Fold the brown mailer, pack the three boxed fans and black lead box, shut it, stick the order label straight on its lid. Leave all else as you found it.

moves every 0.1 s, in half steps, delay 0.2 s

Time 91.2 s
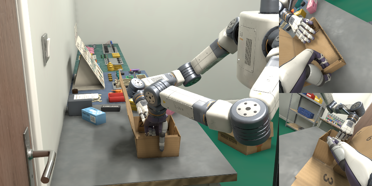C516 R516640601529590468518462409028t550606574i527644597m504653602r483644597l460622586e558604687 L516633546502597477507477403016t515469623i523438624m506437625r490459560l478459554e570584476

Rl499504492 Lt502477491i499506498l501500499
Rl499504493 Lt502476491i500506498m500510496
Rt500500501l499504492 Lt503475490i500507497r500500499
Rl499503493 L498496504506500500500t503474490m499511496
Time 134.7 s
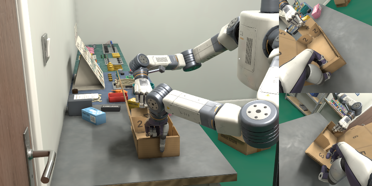C516 R505626624498599485518486403011t518528606i518565605m506544567r490541559l479540553e561590704 L516633545501599489508489401005t516466624i523446623m506447623r490457553l478458550e575585473

R496498488t500505498i500495500m500501498r499501499l500501499
Rt500503499i500498501m500501501r499501501l500500501
R496500494502500500500t500504500i500499501m500500503r500500503l500500502
R496502496t500504500i500498500r500500503l500499503
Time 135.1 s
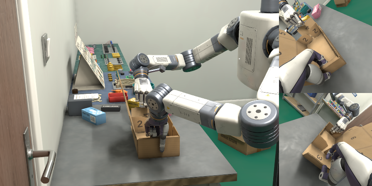C516 R505625622498599484518485403007t517531605i518561606m506544564r490542557l478541552e560590703 L516633545501599489508489401005t516466624i523446623m506447623r490457553l478458550e575585473

R496502496502500500500t501504499m500499502
Rt501505499i501496499r500500501l501500501
Rt501505499i501496499m500500501
Rt501506499i501496499
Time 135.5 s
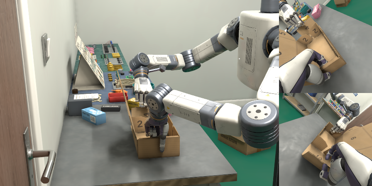C516 R505625622497599485518486403004t518533605i518560606m506544567r490542560l478540555e560590703 L516633545501599489508489401005t516466624i523446623m506447623r490457553l478458550e575585473

Rt500506498i500496499
Rt500506498i500496499m500500499
Rt500506498i500496499r500500499l500500499
Rt501506498i501495498
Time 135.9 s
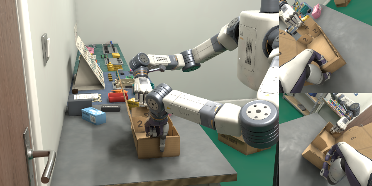C516 R505625622497599485518486403000t518539604i519555605m506544568r490541560l479540555e560590703 L516633545501599489508489401005t516466624i523446623m506447623r490457553l478458550e575585473

Rt501507498i501494498
Rt501506498m500501499
R496504496t500502499i500498499m500500499
R496506492t500500499i500500499m500500501
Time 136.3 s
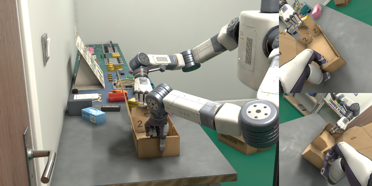C516 R505625622497599485518486403000t518539604i519554606m506544567r490541559l479540554e560590703 L516633545501599489508489401005t516466624i523446623m506447623r490457553l478458550e575585473

R496506492t500498500i500503499m500499501
R496508492t500500499i500500499m500500501
R496516494t500499500i500502500
R496526494t500498502i499503503m500500507r500499507l500499506
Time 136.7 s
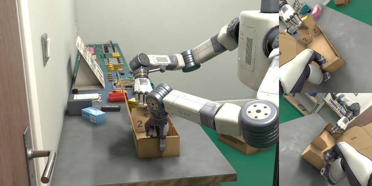C516 R505625621497599485518486403000t518538604i519555605m506543567r490541559l479540554e559590703 L516633545501599489508489401005t516466624i523446623m506447623r490457553l478458550e575585473

R496524498i499503503
R496514502t500498502i500498502
R496506504i501496501
R496504504i501495500
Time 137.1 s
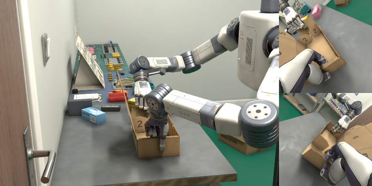C516 R505629620497599485518486403001t518535606i518558608m506543573r490540565l478539559e560592702 L516633545501599489508489401005t516466624i523446623m506447623r490457553l478458550e575585473

Rt500501500
R496502500t500505498i500497498r500500499l501500499
Rt501511495i501494495m500500497r500500497l501500497
Rt501515492i502490492
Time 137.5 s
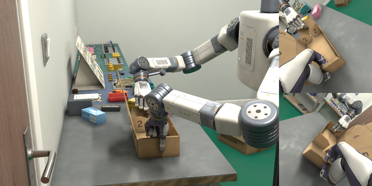C516 R505629621497599485518486403000t518534607i519553608m506543574r490540566l478539560e560592702 L516633545501599489508489401005t516466624i523446623m506447623r490457553l478458550e575585473

Rt502515491i502490493m500500497r500500497l501500497
R496502498500502498500t502516491i502490494m500500497r500500497l500500498
Rm500500497r500500497l500500498
Rm500500497r500500497l500500498
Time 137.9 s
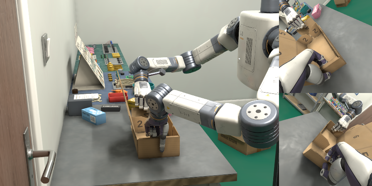C516 R505629621497599486518486403000t518536606i520551606m506545572r490540563l479539556e560592702 L516633545501599489508489401005t516466624i523446623m506447623r490457553l478458550e575585473

Rm500500497r500500497l500501498
Rm500500497l500501498
R498490490506500500500m500500497r500501498l500501498
R499464472514500502500
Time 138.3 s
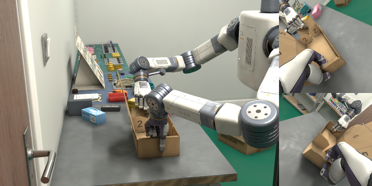C516 R505629621498599485517486402000t518537606i520551606m506545568r490540559l479540554e560592702 L516633545501599489508489401005t516466624i523446623m506447623r490457553l478458550e575585473

R501446452520498505500m500500497r499501498l500501498
R504442442522498505500
R504452430522500505500
R504464420522500505500i503489492m500500499r500502499
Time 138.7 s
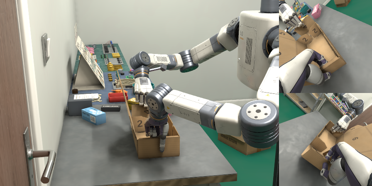C516 R506621615496600495518496402000t518537606i519551607m506545564r490541557l478541551e552588698 L516633545501599489508489401005t516466624i523446623m506447623r490457553l478458550e575585473

R506478414524500505500e436480426
R506490412524500503500
R504498430518500502500
R501502464
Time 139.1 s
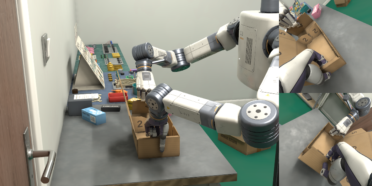C516 R507614601492599512517513402000t518537606i519552607m507545563r490543556l478541551e540584683 L516633545501599489508489401005t516466624i523446623m506447623r490457553l478458550e575585473

R494504516494498498500t501508496i502493495
R488504572476498493500t500499500i500499500
R485508594468500493500t500497500i499502500
R488514576474500495500t500496501i499504500
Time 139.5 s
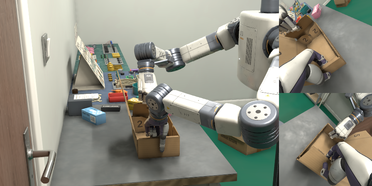C516 R508613597492599515518516403000t518537605i520553608m507545563r490543556l478541551e541585685 L516633545501599489508489401005t516466624i523446623m506447623r490457553l478458550e575585473

R491514552480500497500t500499500i499502500
R491510540484500496500t500497500i500503500
R493498540488500496500t500492500i499509500m500499504r500499504l500500502
R493482540490500498500m500498507l500499503
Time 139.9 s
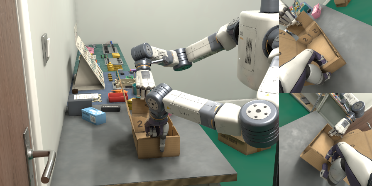C516 R506615610495600497518498402002t518534606i519556608m507545563r490543556l478541551e551587697 L516633545501599489508489401005t516466624i523446623m506447623r490457553l478458550e575585473

R493472548490500498500t500493502i499509500m500498507r500497505l501498506
R492472564490502496500t500499500m500500506r500499505
R494480584490504494500m500501504r500499505l500500503
R495488604488506492500m500501503r500500504l500500502
